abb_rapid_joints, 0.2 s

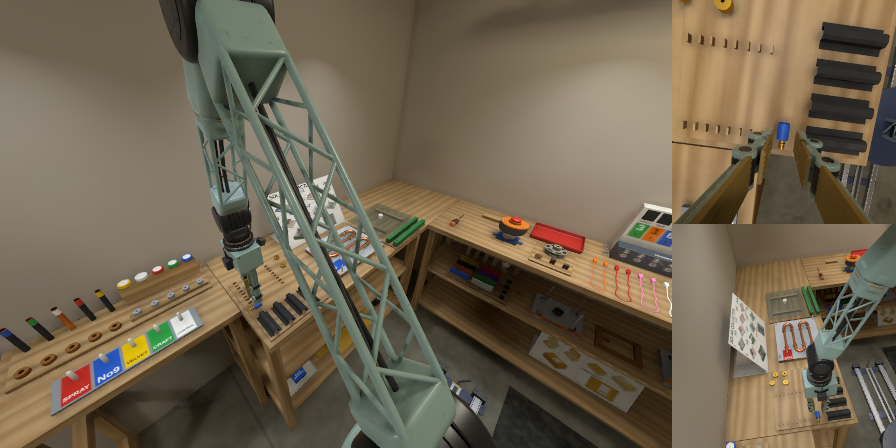R joints 5 36 121 -1 23 87, 670 -53 81, 0 0 -100, -100 2 0, 32. Torso joints 158. Base. Camera 44 147 759, 60 -60 -53, -71 -71 0
MoveAbsJ [4.7,35.9,121.3,-0.5,22.7,86.8], vmax, fine, tool0;
g_MoveTo 31.9;
Set_torso [158.0];
Set_base [0.0,0.0,0.0];

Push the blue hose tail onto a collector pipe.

MoveAbsJ [4.9,35.9,121.2,0.2,22.7,85.8], vmax, fine, tool0;
Set_base [0.0,0.1,0.0];
